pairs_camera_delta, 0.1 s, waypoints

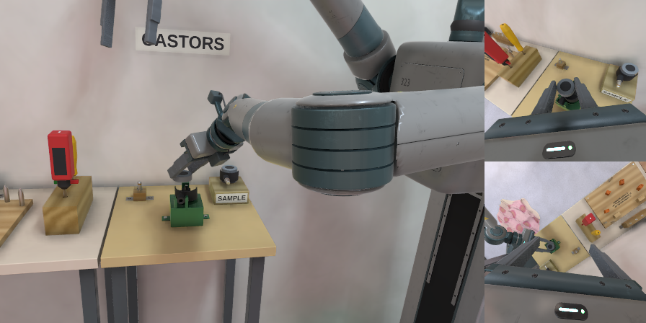R -250 -266 786, -10 99 6, -85 -12 51, 128. L -144 20 876, -58 41 71, 71 -18 68, 46. Base. Camera 437, 6 -95 -31

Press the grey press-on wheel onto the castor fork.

R: position x=+0 y=+0 z=+0 rotation rx=-0.3 ry=+0.0 rz=+0.3 | L: position x=+8 y=+6 z=+13 rotation rx=-0.1 ry=+2.7 rz=+0.9 grip=-10 | base forward=+0 left=+0 turn_left=+0.0
